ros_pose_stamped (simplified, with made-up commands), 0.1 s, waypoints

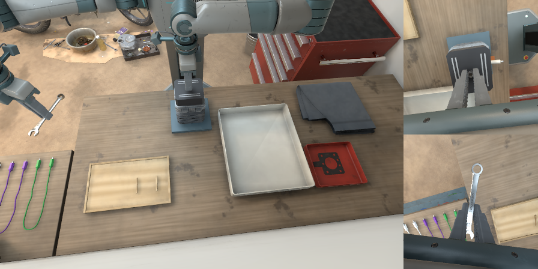R 558 -510 227, 0 0 -100, 42 91 0, 13. L 480 -21 223, 0 0 -100, -100 1 0, 12. Base. Camera 973 -44 813, -43 7 -90, 12 99 2
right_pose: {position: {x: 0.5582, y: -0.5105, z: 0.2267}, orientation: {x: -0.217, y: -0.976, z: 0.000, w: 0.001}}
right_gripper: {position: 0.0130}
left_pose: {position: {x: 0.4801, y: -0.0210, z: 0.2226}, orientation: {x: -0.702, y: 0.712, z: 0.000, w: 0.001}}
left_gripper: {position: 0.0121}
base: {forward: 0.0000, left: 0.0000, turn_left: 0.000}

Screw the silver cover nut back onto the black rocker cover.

right_pose: {position: {x: 0.5576, y: -0.5107, z: 0.2265}, orientation: {x: -0.217, y: -0.976, z: 0.000, w: 0.001}}
right_gripper: {position: 0.0001}
left_pose: {position: {x: 0.4798, y: -0.0207, z: 0.2178}, orientation: {x: -0.702, y: 0.712, z: 0.000, w: 0.001}}
left_gripper: {position: 0.0000}
base: {forward: -0.0001, left: 0.0003, turn_left: 0.000}
